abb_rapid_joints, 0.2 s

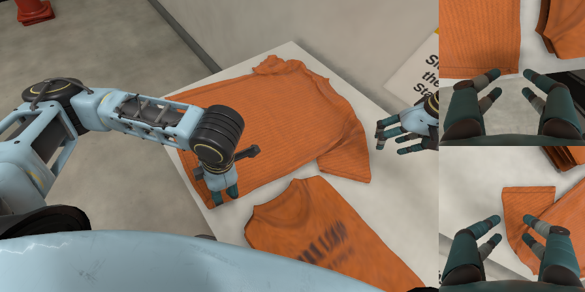R joints 65 69 -67 96 81 -91 -60, 476 -379 940, 0 0 -100, 9 100 0, 35, tips 18 -26 131, 19 25 131, -19 26 131, -19 -26 131. L joints 66 30 -83 134 71 -100 135, 274 49 930, 0 1 -100, -82 -57 0, 35, tips 18 25 131, 19 -26 131, -19 -25 131, -19 26 132. Torso joints 717. Base. Head 12 60. Camera 118 13 1400, 48 10 -87, 20 -98 0
T_ROB_R: MoveAbsJ [64.8,68.7,-66.6,95.6,81.0,-90.5,-60.1], vmax, fine, tool0;
T_ROB_R: g_MoveTo 34.7;
T_ROB_R: Set_thumb [18.2,-25.6,130.7];
T_ROB_R: Set_index [18.6,25.3,131.1];
T_ROB_R: Set_middle [-18.6,25.7,131.5];
T_ROB_R: Set_ring [-18.6,-25.9,131.1];
T_ROB_L: MoveAbsJ [66.3,30.2,-83.3,133.6,71.4,-100.2,135.4], vmax, fine, tool0;
T_ROB_L: g_MoveTo 34.9;
T_ROB_L: Set_thumb [18.3,25.5,130.7];
T_ROB_L: Set_index [18.6,-25.6,131.0];
T_ROB_L: Set_middle [-18.6,-25.4,131.1];
T_ROB_L: Set_ring [-18.6,26.0,131.6];
Set_torso [717.0];
Set_base [0.0,0.0,0.0];
Set_head [11.6,60.2];

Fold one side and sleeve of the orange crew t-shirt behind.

T_ROB_R: MoveAbsJ [64.2,69.1,-66.8,95.8,80.9,-89.8,-60.2], vmax, fine, tool0;
T_ROB_R: g_MoveTo 29.7;
T_ROB_R: Set_thumb [18.2,-21.6,130.7];
T_ROB_R: Set_index [18.6,21.3,131.1];
T_ROB_R: Set_middle [-18.6,21.7,130.5];
T_ROB_R: Set_ring [-18.6,-21.9,131.1];
T_ROB_L: MoveAbsJ [66.0,29.9,-83.8,133.4,70.7,-99.9,135.5], vmax, fine, tool0;
T_ROB_L: g_MoveTo 29.9;
T_ROB_L: Set_thumb [18.3,21.5,130.7];
T_ROB_L: Set_index [18.6,-21.6,131.0];
T_ROB_L: Set_middle [-18.6,-21.4,131.1];
T_ROB_L: Set_ring [-18.6,22.0,130.5];
Set_base [0.0,-0.3,0.0];
Set_head [11.5,60.2];
